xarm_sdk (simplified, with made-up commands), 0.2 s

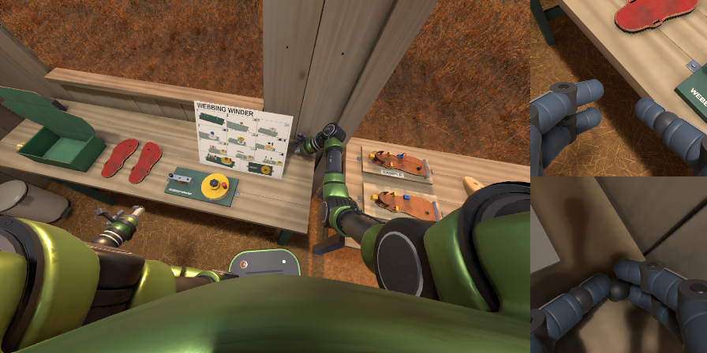R 685 -210 820, 65 31 -70, 68 -65 34, 7, tips 0 -14 145, 12 6 146, -12 13 147. L 322 478 942, 65 41 -64, 53 -85 0, 24, tips 0 21 145, 12 -20 147, -12 -20 146. Base. Head -4 62. Camera 97 -4 1584, 47 -3 -88, -7 -100 0
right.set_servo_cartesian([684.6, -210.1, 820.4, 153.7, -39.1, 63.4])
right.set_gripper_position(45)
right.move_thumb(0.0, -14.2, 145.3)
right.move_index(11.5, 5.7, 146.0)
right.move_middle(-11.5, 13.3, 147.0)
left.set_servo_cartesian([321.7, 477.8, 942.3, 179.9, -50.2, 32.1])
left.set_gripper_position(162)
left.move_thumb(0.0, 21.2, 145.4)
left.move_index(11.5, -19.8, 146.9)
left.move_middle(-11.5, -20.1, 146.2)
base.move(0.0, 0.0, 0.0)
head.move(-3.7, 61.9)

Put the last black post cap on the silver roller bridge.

right.set_servo_cartesian([683.0, -209.5, 834.1, 153.7, -39.1, 63.4])
right.set_gripper_position(0)
right.move_thumb(0.0, -11.2, 144.3)
right.move_index(11.5, 5.6, 146.1)
right.move_middle(-11.5, 9.2, 145.8)
left.set_servo_cartesian([321.6, 477.8, 942.3, 179.9, -50.2, 32.1])
left.set_gripper_position(163)
left.move_thumb(0.0, 21.3, 145.4)
left.move_index(11.5, -20.5, 146.9)
left.move_middle(-11.5, -20.2, 146.2)
